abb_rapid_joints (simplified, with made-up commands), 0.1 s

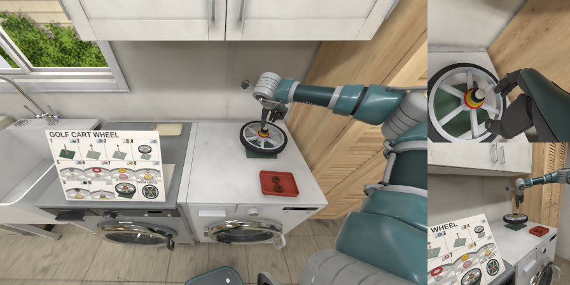R joints 117 61 -122 98 -116 89 -78, 564 -398 1065, 1 -3 -100, 40 -91 3, 49, tips 15 15 125, 23 79 125, 6 79 126, -10 41 61, -22 40 55. Torso joints 730. Base. Camera 132 -27 1453, 68 -19 -71, -27 -96 0
MoveAbsJ [117.4,60.7,-121.6,98.0,-116.5,88.7,-77.6], v10, fine, tool0;
g_MoveTo 49.3;
Set_thumb [15.4,14.7,124.6];
Set_index [23.5,78.6,125.3];
Set_middle [5.9,79.4,125.5];
Set_ring [-10.3,40.7,60.9];
Set_little [-22.1,39.8,55.4];
Set_torso [729.5];
Set_base [0.0,0.0,0.0];

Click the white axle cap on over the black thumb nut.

MoveAbsJ [119.3,63.3,-120.9,107.8,-116.2,94.2,-72.5], v400, fine, tool0;
g_MoveTo 59.7;
Set_thumb [15.4,9.2,124.6];
Set_index [23.5,84.1,125.2];
Set_middle [5.9,83.8,125.4];
Set_ring [-9.3,39.7,63.9];
Set_little [-21.1,39.5,58.6];
